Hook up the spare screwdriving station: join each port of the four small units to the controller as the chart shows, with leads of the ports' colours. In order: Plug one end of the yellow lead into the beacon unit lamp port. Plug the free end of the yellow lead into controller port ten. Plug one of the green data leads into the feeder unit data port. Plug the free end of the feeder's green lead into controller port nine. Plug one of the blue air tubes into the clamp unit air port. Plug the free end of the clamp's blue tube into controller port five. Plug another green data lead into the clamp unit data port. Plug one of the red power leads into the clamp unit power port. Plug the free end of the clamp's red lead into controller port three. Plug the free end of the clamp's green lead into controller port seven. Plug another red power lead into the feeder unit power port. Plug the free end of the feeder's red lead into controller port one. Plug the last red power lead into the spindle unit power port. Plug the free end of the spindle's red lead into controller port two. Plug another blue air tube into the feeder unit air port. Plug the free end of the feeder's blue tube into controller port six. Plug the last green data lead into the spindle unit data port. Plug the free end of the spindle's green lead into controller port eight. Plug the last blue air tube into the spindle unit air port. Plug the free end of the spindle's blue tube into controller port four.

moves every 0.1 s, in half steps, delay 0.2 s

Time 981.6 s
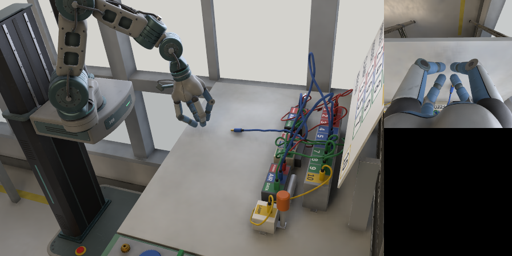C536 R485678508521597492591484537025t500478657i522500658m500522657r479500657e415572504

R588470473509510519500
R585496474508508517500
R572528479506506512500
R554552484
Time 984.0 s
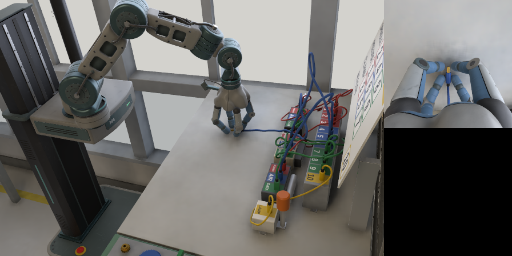C536 R510687501500600500598500520025t500478657i522500658m500522657r478500658e447587502

Rt500502500i498500499m500499499r501500499
Rt500502499i496500498m500494498r506500498
Rt500502498i495500497m500491497r508500496
Rt500503499i494500498m500491497r509500497
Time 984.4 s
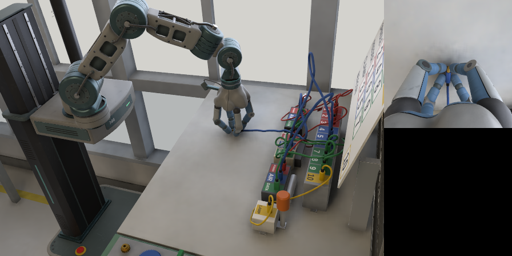C536 R510687501500600500598500520020t500482657i517500657m500521657r479500658e447587502

Rt500502499i496500498r508500497
hold
hold
hold
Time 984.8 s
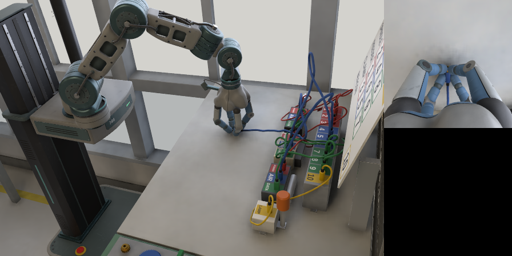C536 R510687501500600500598500520015t500485656i512500655m500519657r481500658e447587502

hold
Ri499500500
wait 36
R501498503500502500500
R504488515500508500500
R507476528500516500500
R509470537500520500500
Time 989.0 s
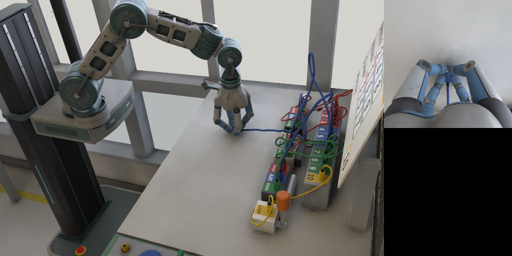C536 R510686502500600500598500518015t500485655i512500655m500519657r480500658e447587502

R511470543500522500500
R511474547500524500500
R512478550500524500500
R514480551500524500500
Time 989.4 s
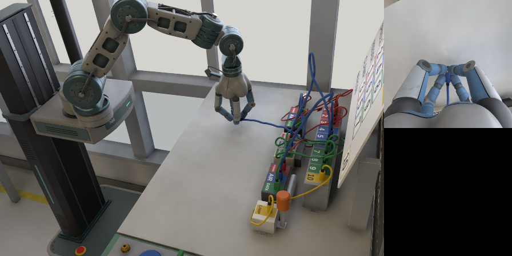C536 R512680510500600500600500503015t500485655i512500655m500519657r480500658e447585506

R511482552500522500500
R502486552500516500500
R491490551502508501500
R480496548502498501500e487496514
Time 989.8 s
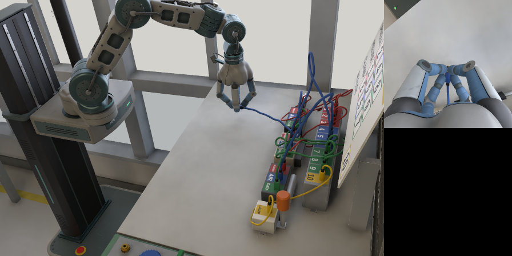C536 R515676521500600500599500486015t500485655i512500655m500519657r480500658e448584511

R472502544500488500500e481494513
R464504538500480500500e478494509
R460508534500476500500
R453512520500474500500
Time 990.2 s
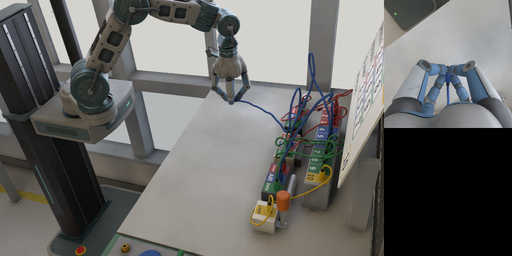C536 R510676531500600500599500490015t500485655i512500655m500519657r480500658e446582515

R448514507500474500500
R448516489502476501500
R451516477502476501500
R452518471500478500500
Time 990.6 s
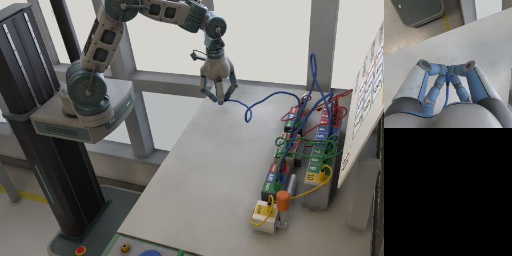C536 R500678535500600500600500509015t500485655i512500655m500519657r480500658e440580516

R453518469500478500500
R456518471499480502500
R461518475499484502500
R470520488500490500500
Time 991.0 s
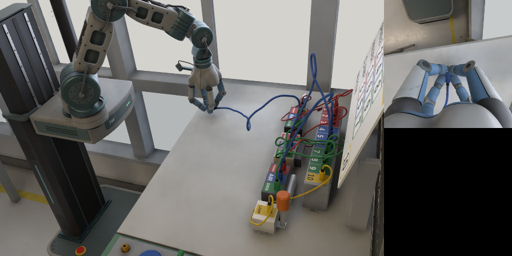C536 R489682528500600500597500525015t500485655i512500655m500519657r480500658e432577512

R479520497
R488514501
hold
hold
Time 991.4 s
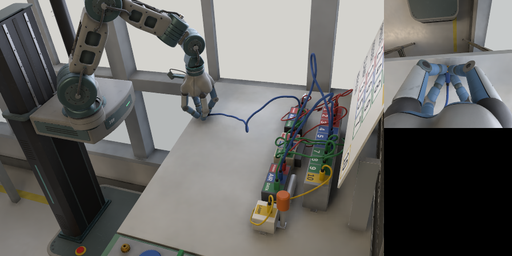C536 R484686526500600500595500531015t500485655i512500655m500519657r480500658e429577510

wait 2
Rt500499500i501500500m500494497r507500497
Rt500496501i505500501m500498498r502500498
Rt500492502i510500502m500503500r497500499
Rt500492502i511500502m500504500r496500500
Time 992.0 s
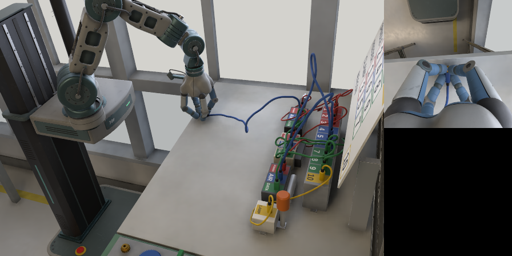C536 R483687526500600500595500531015t500485655i513500655m500519657r480500658e429577511

Rm500504500r496500500
Ri504500501
R500492500r498500500
R500476500
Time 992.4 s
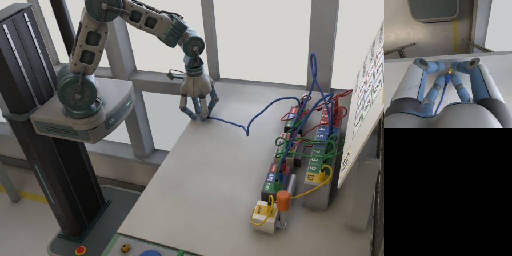C536 R483687526500600500595500531028t500477657i523500657m500523657r477500657e429577511

R506470496r500500501
R518474491r501500500
R527482489
R530490488
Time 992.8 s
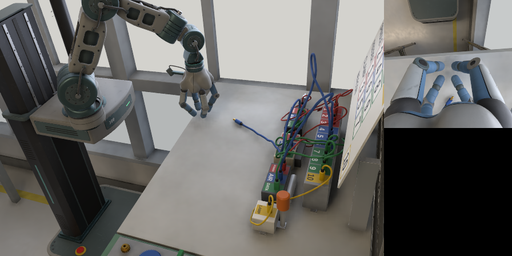C536 R484682526500600500595500531029t500476657i524500658m500524657r475500658e427576510

R523496489
R512498494
hold
hold
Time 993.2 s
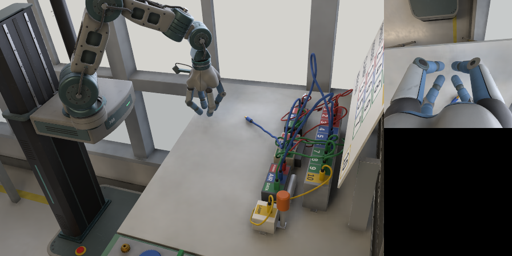C536 R490680523500600500595500531029t500476657i524500658m500524657r476500657e430576509

hold
R504478497500502500500
R509458495500508500500
R522462491500518500500
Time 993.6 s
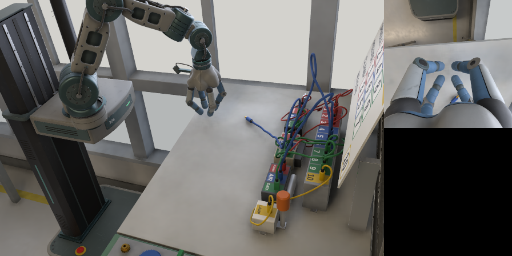C536 R490680523500600500595500531029t500476657i524500658m500524657r476500657e430576509

R537474487500530500500
R546482482499536502500
R549482481500536500500
R548484483500536500500
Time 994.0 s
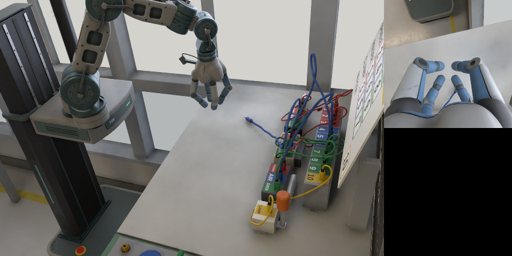C536 R496672521500600500599500515029t500476657i524500658m500524657r476500657e431576509

R546484482500538500500
R546484482500538500500
R548484483501536498500
R553496481498536499500
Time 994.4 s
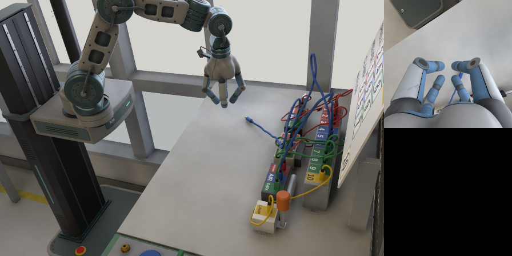C536 R506668517500600501599501487029t500476657i524500658m500524657r476500657e438578508

R557510478498534499500
R556536480500522500500e550538497
R547558480501512498500e547542494
R536558484e539534496
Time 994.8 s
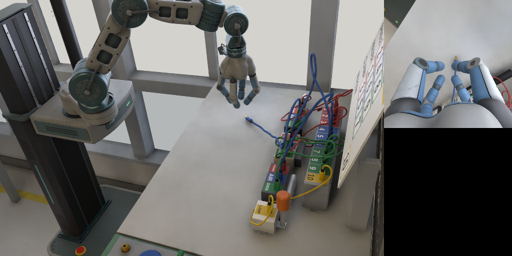C536 R518669513500600500593500463029t500476657i524500658m500524657r476500657e447582509

R524544491e528526498
R512524497
hold
hold
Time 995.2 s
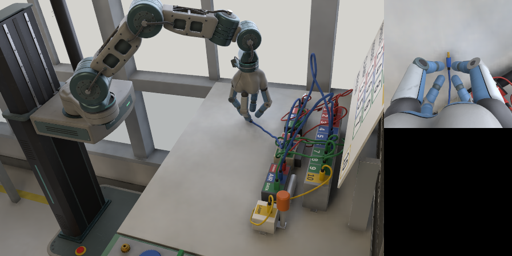C536 R524680510499600501591501460029t500476657i524500658m500524657r476500657e456590508

hold
R499502502493500497500
R499502502485498495500
R497502505477498492500
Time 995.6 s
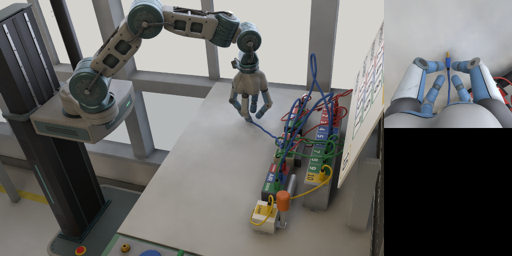C536 R525680510501600500591499460029t500476657i524500658m500524657r476500657e456590508

R499504506472498489500
R497506505470498488500
R497504505470498488500
R498504504476498491500
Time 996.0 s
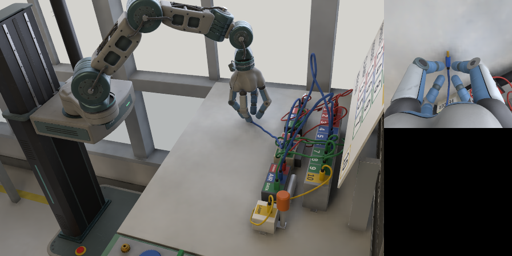C536 R525681510507598484592487462029t500476657i524500658m500524657r476500657e455589514

R498506504483500494500t500505500i495500500m500496500r505500500
R499512502
R499514502496500498500t500505500i495500500m500496500r505500500
R498510499t500501500i499500500m500499500r501500500
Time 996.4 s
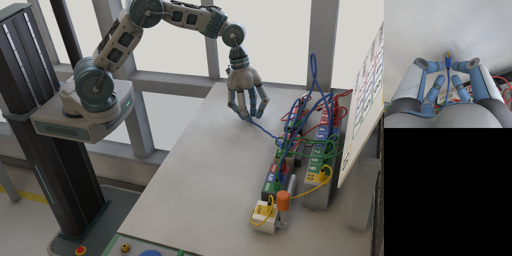C536 R524682511513594470591476465026t500478658i522500658m500523657r478500657e454588521

Rt500502499i497500499m500498499r502500499
R500504500t500501500i499500500m500497500r501500500
R500506500t500502499i497500499m500498499r502500499
R500508500t500501500m500499500
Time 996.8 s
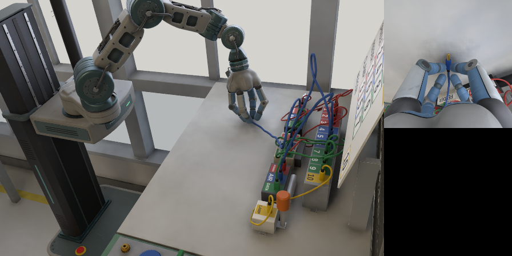C536 R524684511513594469591476466019t500482657i519500657m500520657r481500657e454589522

R498508499500498500500t500500501i500500501r500500501
R488506503500492500500t500499500i499500500r499500500
R474504508500484500500t500500499m500499500r501500500
R461504513500476500500t500500499
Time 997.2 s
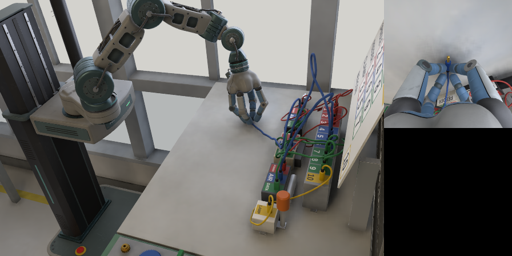C536 R524685510514594469591475467017t500483657i517500657m500518657r482500657e455589522

R450502512501470503500t500501500
R443502508501468503500
R441502503503470504500
R441502499503472504500
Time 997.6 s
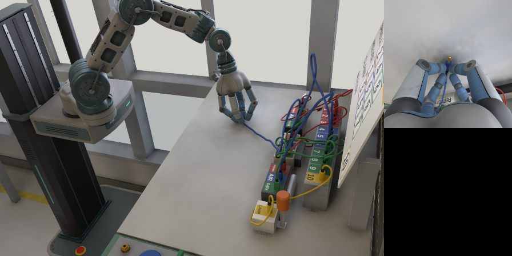C536 R516685513519594472596476484017t500482657i515500656m500518657r483500657e447585520

R441504494503474504500
R441504494502474505500
R441504494504474506500
R441504494504476506500
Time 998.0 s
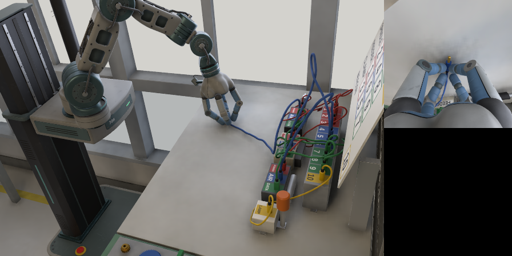C536 R504685513523595478597477503016t500482657i516500656m500518657r483500657e436579515

R439502493502478505500
R441504494502476505500
R443504493504478506500
R448504493504480506500
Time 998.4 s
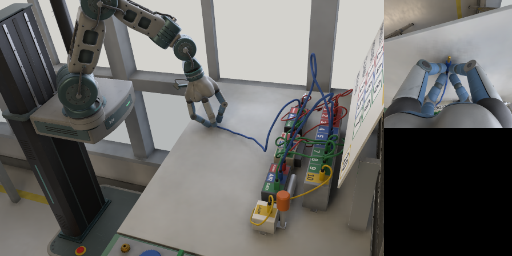C536 R492685512524596484596479520016t500482657i516500656m500518657r483500657e426575511

R459502494502484505500
R475502497
hold
hold
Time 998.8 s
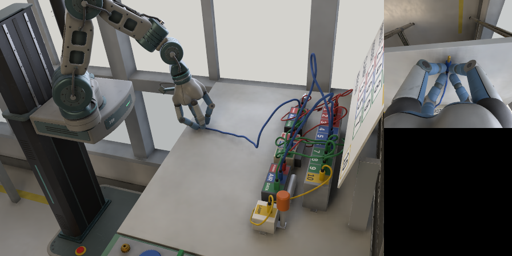C536 R483685511523597489593481532016t500482657i516500657m500518657r483500657e418573507

R498502499500500500500
hold
hold
R479504497502496505500
R460504496504492511500
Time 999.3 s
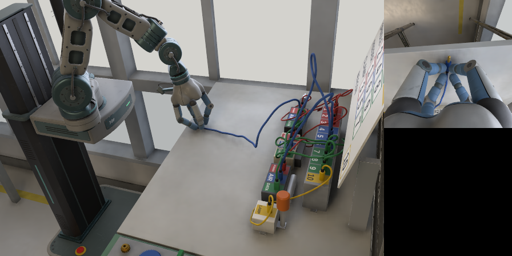C536 R482685511523597489593481532016t500482657i516500657m500518657r483500657e417572507

R445504494507492514500
R445504494507492514500
R456506495
R470506497499496502500
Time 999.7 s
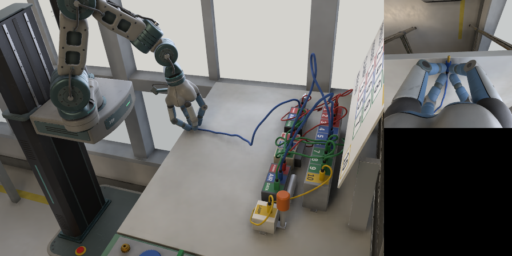C536 R475686511518598492592486536016t500482657i516500656m500518657r483500657e413571505

R482508500495498491500
R490510502492500483500e472502507
R492510503490500475500
R492508503488500470500
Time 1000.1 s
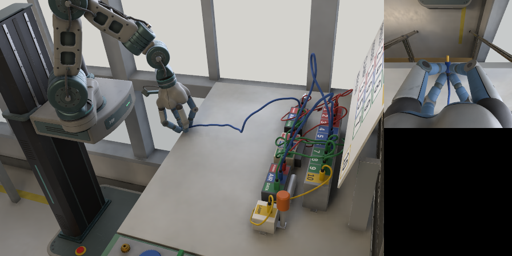C536 R468686510518598493591486539016t500482657i517500657m500518657r483500657e408570504

R496506503487500467500e474504523
R496506503487500467500
R495506502487500467500e485516537
R497508501488500470500
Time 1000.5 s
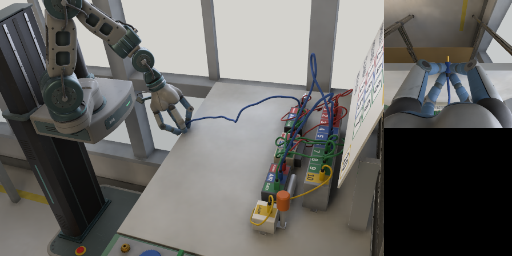C536 R467688511537592485587471540017t500481658i518500658m500518657r483500657e402571507

R497506501491500476500
R500504500494500484500
R500502500495500491500
hold
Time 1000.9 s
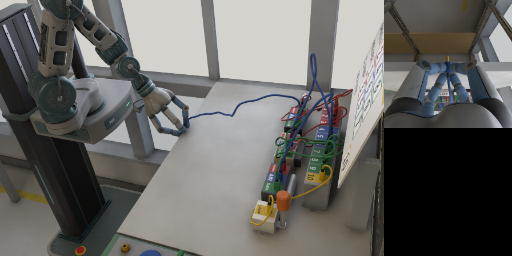C536 R467689511556580478579457543017t500481658i519500658m500518657r483500657e401574515

hold
hold
hold
hold
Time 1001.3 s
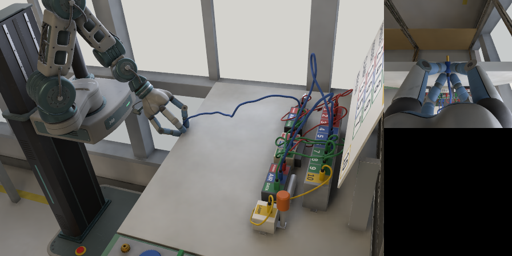C536 R467689511559577476577455544017t500481658i519500658m500518657r483500657e401575518

hold
hold
R503500499
R503498499t500508496i487500493m500490495r510500495
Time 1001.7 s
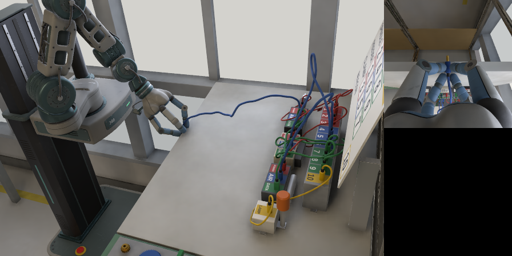C536 R467689511559577476577455544017t500481658i519500658m500518657r483500657e401575518

R503496499501500503500t500517490i473500484m500477486r523500486
R500494500t500520489i470500482m500475484r525500484
R498486499502500505500i471500482r523500485e478492485
R500476500504500506500e469488477
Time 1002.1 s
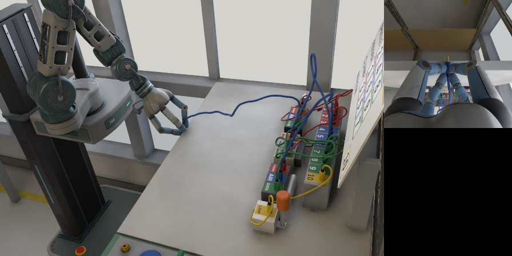C536 R467688511558578476578455544011t500483656i517500657m500513654r488500655e401575517

R501464498503500508500
R508460497503500508500
R524458491500500500500t500519489i470500480m500476484r524500484
R538458485497500492500i471500481m500477485
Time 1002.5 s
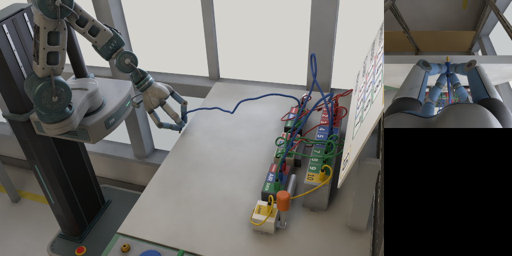C536 R467682511554581478580458543010t500484656i516500657m500513654r488500654e395572512

R541466484495500491500t500518490i472500482m500478486r523500485
R533474487497500492500
R519486493
R506494496499500497500
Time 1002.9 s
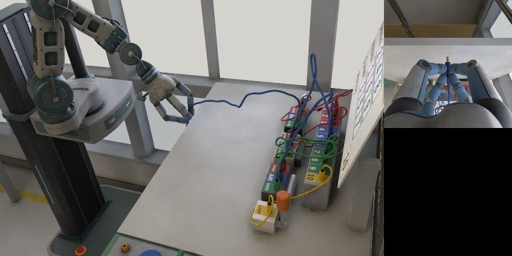C536 R474674508557579476578456544010t500484656i516500657m500513654r488500654e393570508

R500500500
hold
R503496499
R512480494
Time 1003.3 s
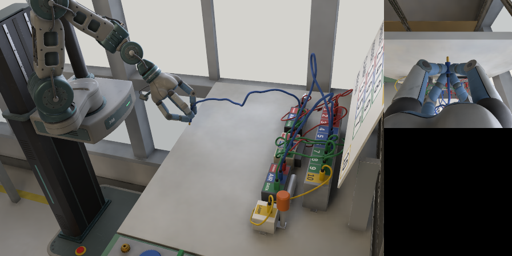C536 R476673507558578476578455544010t500484656i516500657m500513654r488500654e393570508

R524460491
R546446486499500497500
R567442481498500495500
R583454479499500493500
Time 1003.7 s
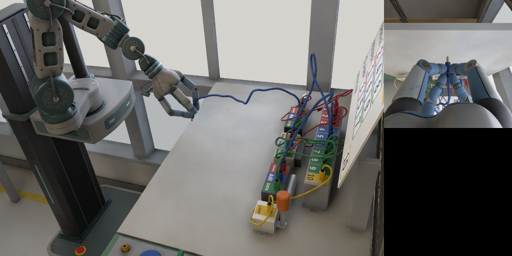C536 R480667506559577476577455545010t500484656i516500657m500513654r488500654e392569506

R593466477497502492500
R599472478496502489500t500519489i470500480m500476484r524500484
R600474481496500489500t500522487i466500477m500473481r528500480
R598476480498500490500t500524485i463500473m500470478r531500477
